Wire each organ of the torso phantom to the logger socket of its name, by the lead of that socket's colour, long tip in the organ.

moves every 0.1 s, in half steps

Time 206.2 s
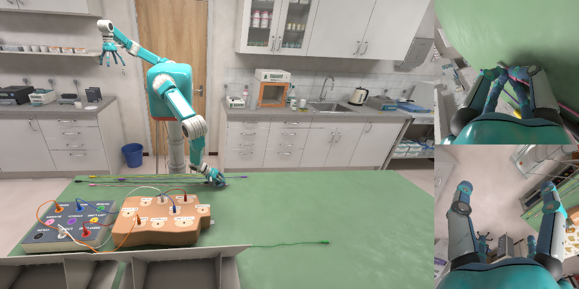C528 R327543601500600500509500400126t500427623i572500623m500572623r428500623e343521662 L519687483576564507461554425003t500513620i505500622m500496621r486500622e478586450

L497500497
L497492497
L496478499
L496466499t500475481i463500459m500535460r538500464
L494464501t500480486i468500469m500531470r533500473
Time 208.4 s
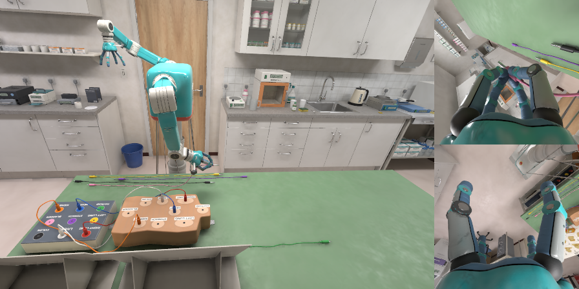C528 R328543601500600500509500400126t500427623i572500623m500572623r428500623e343521662 L496646470579551534466583456003t500513620i505500622m500497621r486500622e450549431

L411500426513470522500t500474480i462500457m500536459r538500463
L413506427510466529500t500479485i467500467m500532468r534500471
L416504429506466536500t500481487i468500471m500530472r532500475
L419498432501468543500
L419492435494472547500i468500470
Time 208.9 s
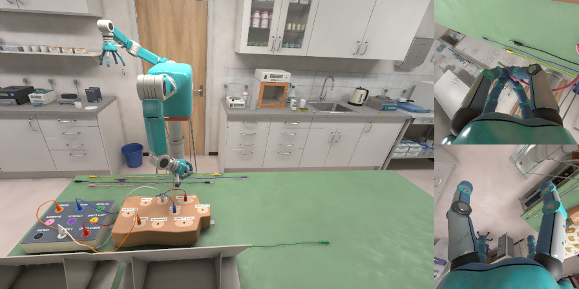C528 R328543601500600500509500400126t500427623i572500623m500572623r428500623e343521662 L471647450548567556456574450003t500513620i505500622m500497621r486500622e441539431

L417486434490476549500
L419480435485482550500
L419476435477488549500
L419468435471496547500
L419462435468500541500t500479485i466500467m500532469r534500472
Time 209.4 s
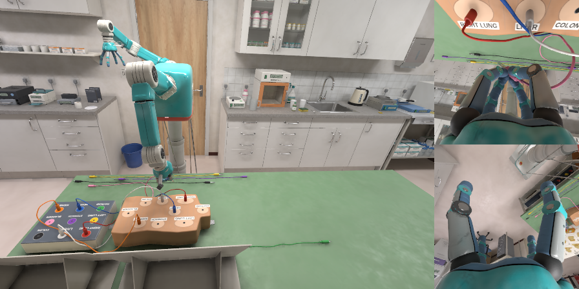C528 R328543601500600500509500400126t500427623i572500623m500572623r428500623e343521662 L448642430506589545437539433003t500513620i505500622m500497621r486500622e432528435

L419460438464504537500t500480487i468500470m500530472r532500475
L419460438461506535500
L419462435459506533500
L422470435462504533500
L425494437468498538500
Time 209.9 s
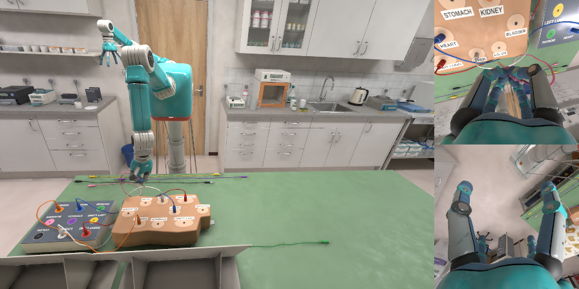C528 R328543601500600500509500400126t500427623i572500623m500572623r428500623e343521662 L425633411477597512428491431003t500513620i505500622m500497621r486500622e430517440

L434522445474490543500
L463560466488478545500t500479485i466500467m500532469r534500472
L490586487502470541500t500476482i464500461m500534463r537500467
L500586497507474532500t500474478i462500455m500536457r539500461
L501568498506480524500t500478484i465500465m500533467r535500470
